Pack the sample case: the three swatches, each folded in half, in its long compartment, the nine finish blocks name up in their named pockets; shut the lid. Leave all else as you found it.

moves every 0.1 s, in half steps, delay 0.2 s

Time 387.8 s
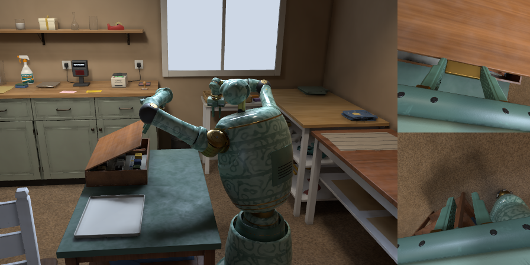C520 R531672803505598517596499473030e601618787 L429658698450587495490500600060e447614628

L509510498
L510518499499500496500
L513524499499500496500
L514532498499500496500
L516538499499500496500
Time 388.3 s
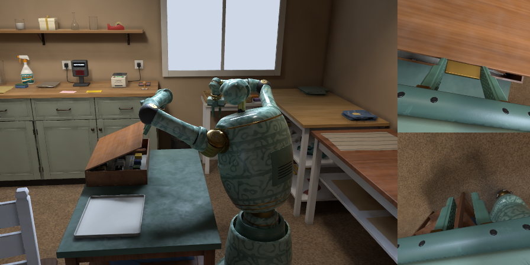C520 R531671803505598517596499473030e601618787 L430660698452588496490500600060e446615628

L514540498499500496500
L513544499497500494500
L511544498499500493500
L509542498
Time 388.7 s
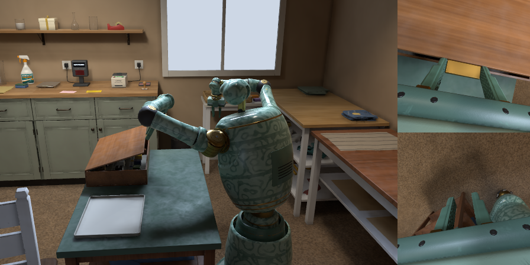C520 R531671803505598517596499473030e601618787 L433670698454588496490500600060e444618629

L509538498499500496500
L506536497499500496500
L506532497
L503524497
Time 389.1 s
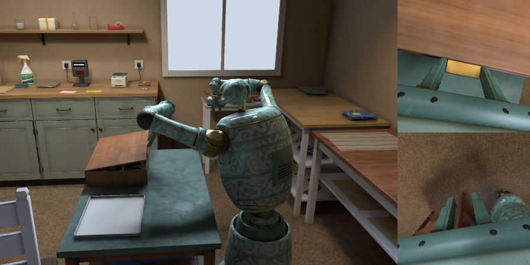C520 R531671803505598517596499473030e601618787 L435679698456590496490500600060e443622630

L503518497
L503514497497500497500
L500508497
L500502497499500499500
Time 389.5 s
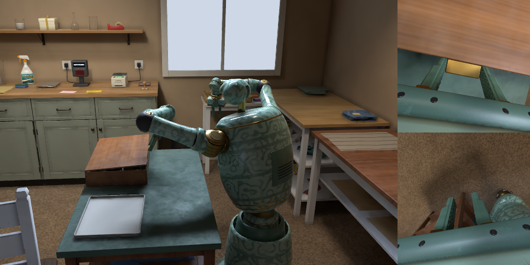C520 R531671803505598517596499473030e601618787 L435684698457590496490500600060e442625631

hold
hold
L500500497e496512501
L499504499e496512501
L500508500e497506503
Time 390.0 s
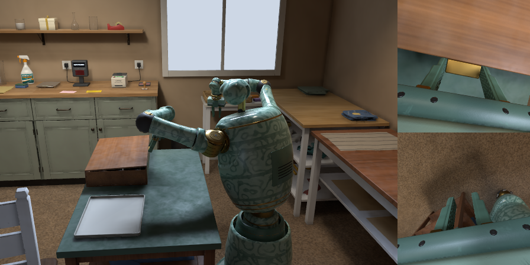C520 R531671803505598517596499473030e601618787 L436685698458591496490500600060e441626631

L500508500e499504501
L499510499500500500500e499506501
L499508499e499504499
L499506499
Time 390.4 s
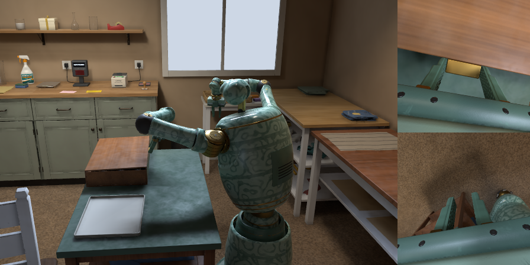C520 R531671803505598517596499473030e601618787 L436686698458590495490500600060e441627631

L499506499
L499508499
L499506499
L500496500
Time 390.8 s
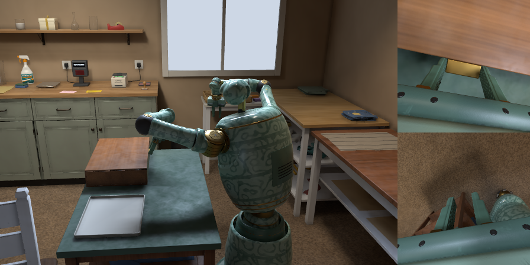C520 R531671803505598517596499473030e601618787 L436689698458590496490500600060e441628631

hold
hold
hold
hold
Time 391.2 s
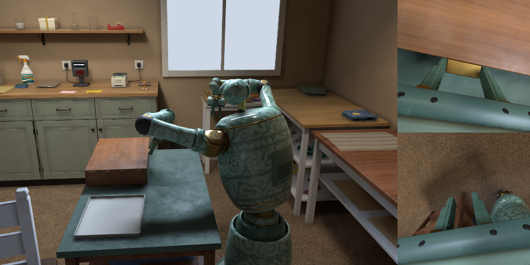C520 R531671803505598517596499473030e601618787 L436688698458591496490500600060e441628631

hold
L499500499
hold
L499502499
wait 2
L499504499500500500518
hold
L497504500
hold
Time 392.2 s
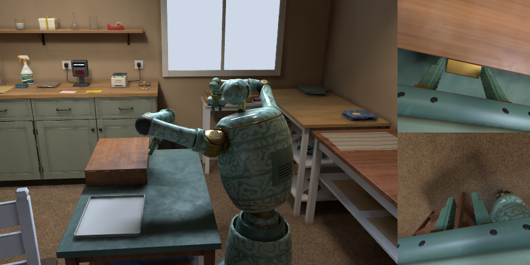C520 R531671803505598517596499473030e601618787 L436689698458591496490500600078e441628631

L500498500
L507486499
L518472500
L528458501502500496500
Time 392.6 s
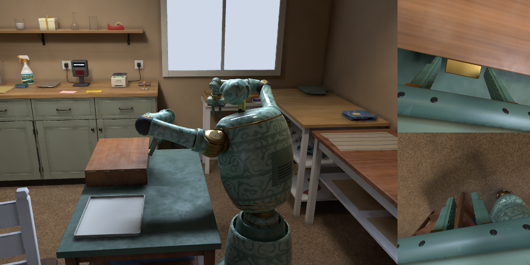C520 R531671803505598517596499473030e601618787 L436688698458591496490500600078e441627631

L534446499502500493500
L534440493501500489500
L533442492501500486500
L532440490502500487500
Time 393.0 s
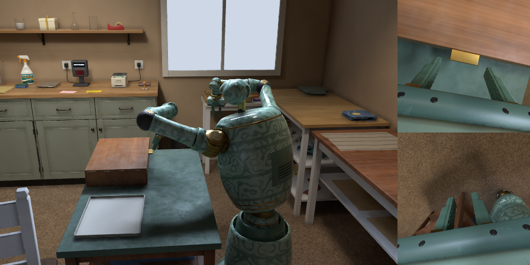C520 R531671803505598517596499473030e601618787 L443677698462593497491500600078e443620630

L529440487501500489500
L528444486499500487500
L525450488501500489500
L519462491500500492500
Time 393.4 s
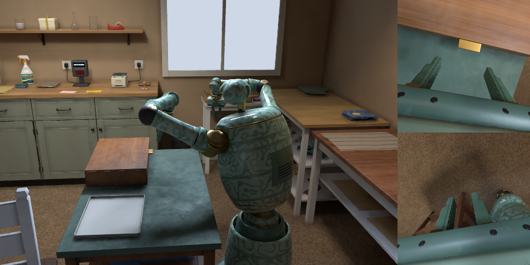C520 R531671803505598517596499473030e601618787 L449665696471596497491500600078e447613627

L512474492500500494500
L507486496
L503494497500500497500
hold
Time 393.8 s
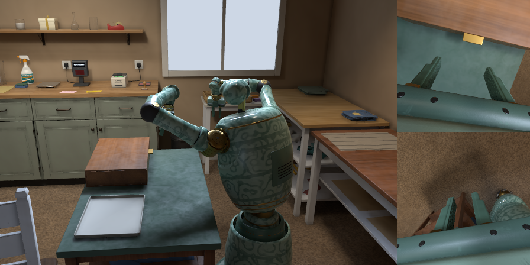C520 R531671803505598517596499473030e601618787 L452659694475597498491500600078e448611625

hold
hold
hold
hold
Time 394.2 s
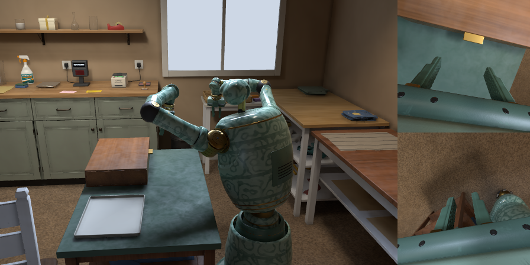C520 R531671803505598517596499473030e601618787 L452659694476597498491500600078e449611624

hold
hold
hold
hold
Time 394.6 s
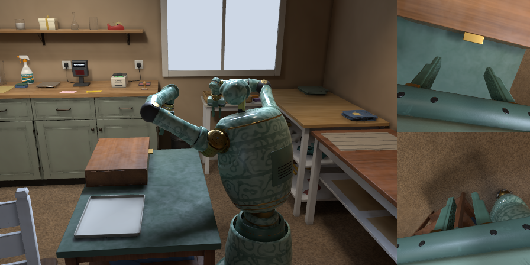C520 R531671803505598517596499473030e601618787 L452659694476597498491500600078e449611625

hold
hold
hold
hold
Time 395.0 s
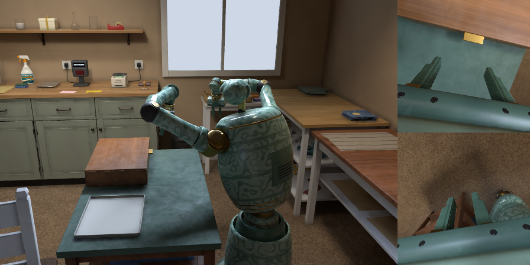C520 R531671803505598517596499473030e601618787 L452659694476597498491500600078e449611625

done
